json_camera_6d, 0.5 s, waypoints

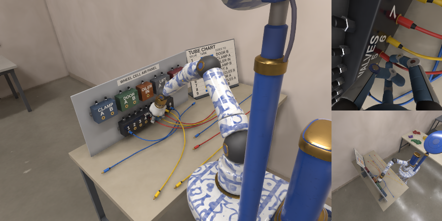R -72 50 1377, -25 56 79, 60 73 -33, 21, tips 0 28 100, 12 9 145, -6 10 144. Base. Camera 814, -9 -85 -51
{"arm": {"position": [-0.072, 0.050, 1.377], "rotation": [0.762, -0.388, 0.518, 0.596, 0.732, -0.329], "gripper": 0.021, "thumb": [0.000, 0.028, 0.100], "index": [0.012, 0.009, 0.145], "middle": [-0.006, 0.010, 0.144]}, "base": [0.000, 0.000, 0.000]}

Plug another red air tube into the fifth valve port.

{"arm": {"position": [-0.069, 0.053, 1.374], "rotation": [0.762, -0.387, 0.520, 0.593, 0.739, -0.319], "gripper": 0.010, "thumb": [0.000, 0.028, 0.103], "index": [-0.003, 0.001, 0.137], "middle": [0.007, -0.001, 0.135]}, "base": [0.001, 0.000, 0.001]}
